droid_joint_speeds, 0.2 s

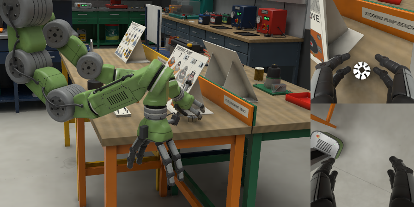R joints 46 0 45 74 108 162 121, 385 -507 106, 1 0 -100, 52 -86 1, 126, tips 18 -74 147, 18 74 147, -18 74 147, -18 -74 147. L joints -15 44 -11 52 120 63 -44, 767 151 39, 66 39 -65, 52 -86 0, 58, tips 18 37 146, 18 -37 146, -18 -37 146, -18 37 147. Torso joints 803. Base. Camera 73 -1491 589, 29 92 -28, 96 -29 2

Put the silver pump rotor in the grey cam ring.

[0.00, -0.01, 0.01, 0.00, 0.00, 0.00, -0.01, 0.00, 0.000, 0.000, 0.000, 0.000, 0.000, 0.000, 0.000, 0.000, 0.000, 0.000, 0.000, 0.000, 0.01, -0.03, 0.00, 0.02, 0.03, -0.04, -0.03, 0.52, 0.000, 0.022, 0.003, 0.000, -0.029, 0.004, 0.000, -0.030, 0.004, 0.000, 0.030, 0.004, 0.000, 0.000, 0.000, 0.00]
